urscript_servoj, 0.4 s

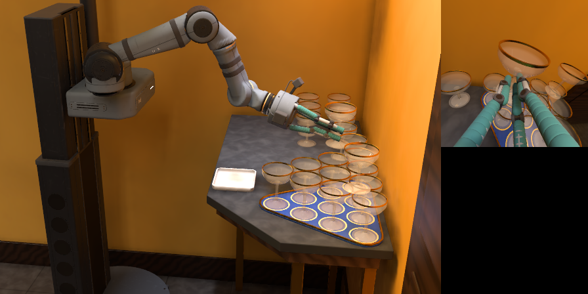R joints 74 -92 62 96 50 -64 125, 755 -86 191, 94 -17 -28, 15 -54 83, 15. Torso joints 815. Base. Camera 672 -1604 801, -15 90 -40, 99 17 1
servoj([1.2953, -1.5974, 1.0817, 1.6735, 0.8795, -1.1158, 2.1818])
rq_move(225)
set_torso([0.815])
set_base([0.000, 0.000, 0.0000])

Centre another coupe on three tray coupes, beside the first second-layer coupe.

servoj([1.3112, -1.4206, 1.1202, 1.5719, 0.6785, -1.0139, 2.1844])
rq_move(236)
set_base([0.000, 0.000, 0.0002])
